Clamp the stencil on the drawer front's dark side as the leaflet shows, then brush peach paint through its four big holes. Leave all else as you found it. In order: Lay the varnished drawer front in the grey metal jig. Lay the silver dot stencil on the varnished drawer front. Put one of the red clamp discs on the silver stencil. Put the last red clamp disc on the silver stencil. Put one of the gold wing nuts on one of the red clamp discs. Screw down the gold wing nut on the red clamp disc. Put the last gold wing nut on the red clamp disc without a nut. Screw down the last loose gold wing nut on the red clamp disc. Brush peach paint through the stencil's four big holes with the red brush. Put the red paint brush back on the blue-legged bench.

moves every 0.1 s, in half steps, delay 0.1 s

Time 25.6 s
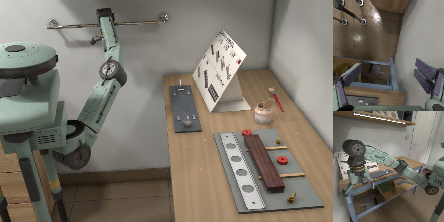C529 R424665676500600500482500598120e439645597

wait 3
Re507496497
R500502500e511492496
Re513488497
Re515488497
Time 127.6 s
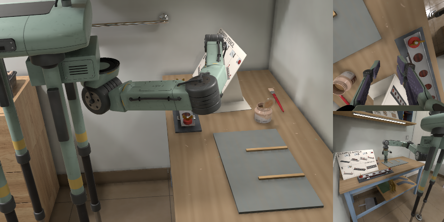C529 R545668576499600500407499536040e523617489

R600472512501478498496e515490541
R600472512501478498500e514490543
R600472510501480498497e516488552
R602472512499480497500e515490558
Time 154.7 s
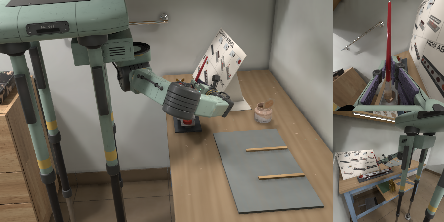C529 R528665610465503594583547529012e508619485

R482502491
R514502502
R521488508
R506474510
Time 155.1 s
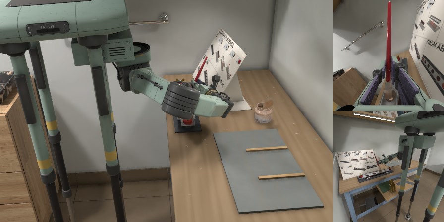C529 R528664609466504594584547529012e507618484

R493472531500504500500
R494484559500506500500e531512517
R495496578502506501500e549524524
R495502578500508500500e549536526
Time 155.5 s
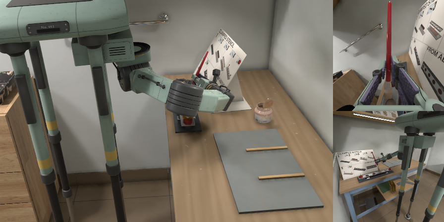C529 R527660618468504594585546527012e512620487

R495508578500508500500e549546526
R495512571500508500500e546548529
R496512546
hold
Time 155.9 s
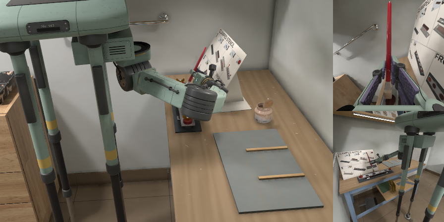C529 R526662633472504596586546523012e522628493

hold
hold
R504514501499500504500
R502524501498500506500
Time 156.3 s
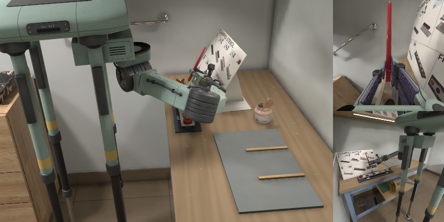C529 R526662634473504596586546523012e522629493

R485518496498500506500
R472506490
R495504496
R528504505
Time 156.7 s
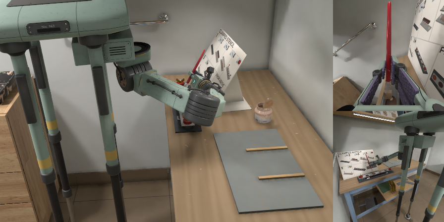C529 R523665633473503596584549522012e520631492

R508504500
R476502489
R491504493
R528504504e515496514
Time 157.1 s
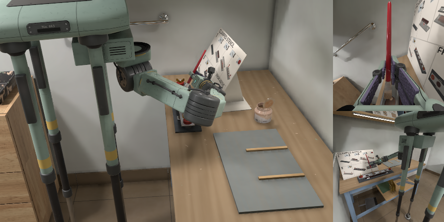C529 R523665632472504596584549522012e520630492

R510504501e505494504
R474502491
R489502495
R528504505
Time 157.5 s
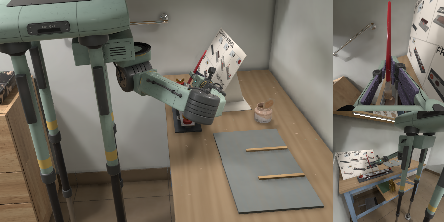C529 R523665632473503596585549522012e520631491

R510504501
R470502490
R489504493
R530504504e518492517
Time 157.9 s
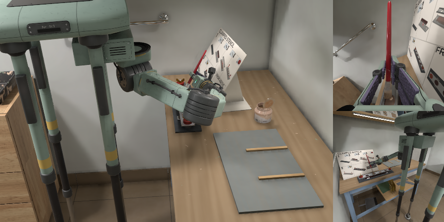C529 R523665631473503596584549522012e519631491

R511504499e507488506
R468502489e481496486
R487502494
R531504507
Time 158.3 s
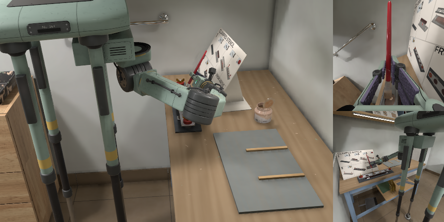C529 R524665631472505596584549522012e519629491

R513504499
R466502489
R486502492
R530504504e515496512
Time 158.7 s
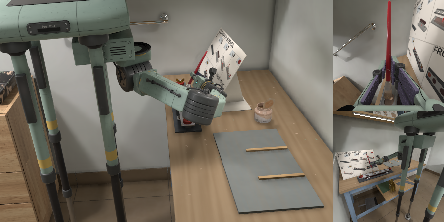C529 R524665630473504596584549522012e518629490

R512504501e507492504
R466502489e481496486
R485502494
R529504506
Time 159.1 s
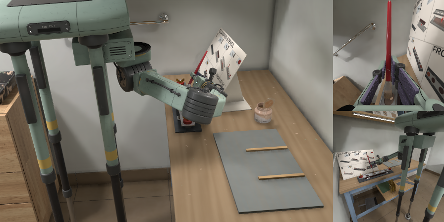C529 R524665630473504596584549522012e518629490

R510504501
R464502488
R484502491
R532504505
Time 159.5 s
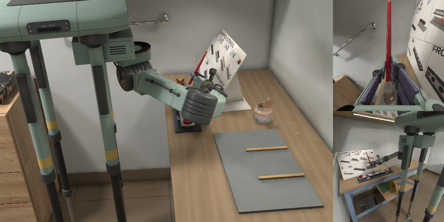C529 R524665629473504596584549522012e518629490

R512504501e509490507
R466502489
R483502493
R528504505
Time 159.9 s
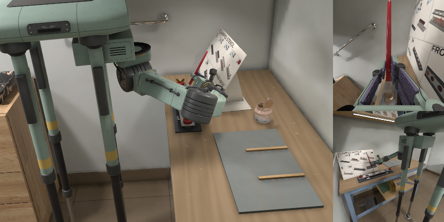C529 R524665628473504596584549522012e517628490

R512504501
R470502490501500498500
R486502492
R524504503e514492510
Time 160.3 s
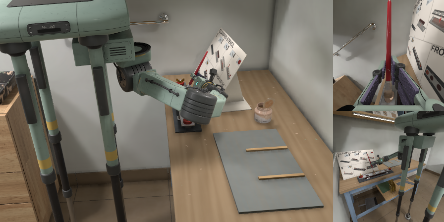C529 R524665628472504596584549522012e517629489

R513504499e509488507
R474502491e482500489
R481502493e486502490
R513500504
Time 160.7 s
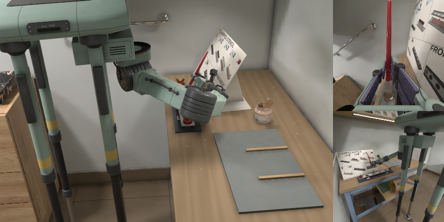C529 R525665628472504596585548522012e517628489

R521488506
R504474509
R493474531500504500500
R494484561500506500500
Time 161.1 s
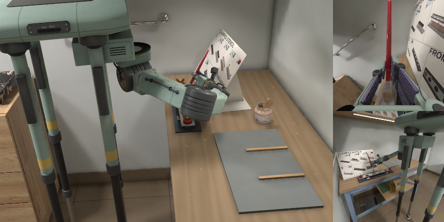C529 R528662630472504596584549522012e520626492

R496496576502506501500
R498502576502508501500
R498508576500508500500
R496512574500508500500
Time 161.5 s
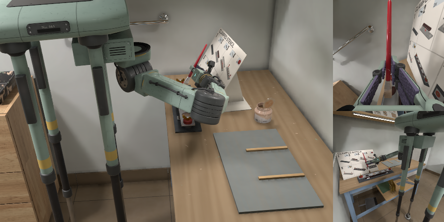C529 R527661645476504597585549519012e530637500

R497512547
hold
R500500500
hold
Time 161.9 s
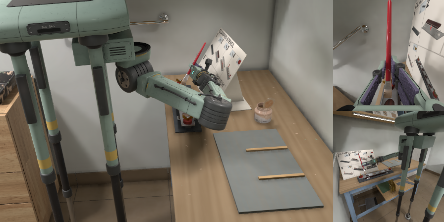C529 R526663653479504598586549517012e533642505

R500502500
R502512501497500503500
R499522502496498507500
R482518499
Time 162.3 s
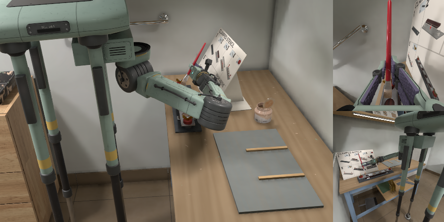C529 R526664653479504598585550516012e533642505

R471508494
R497504497e499494496
R528504504
R508504500
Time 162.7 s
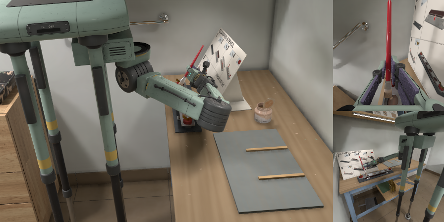C529 R525666653478504597583553517012e534642506

R473502493
R491502495
R529504502
R511504499
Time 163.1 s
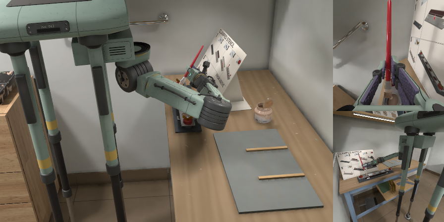C529 R525666652478505597584552516012e533642505

R471502492
R489502495
R532504505
R513502499500500500500
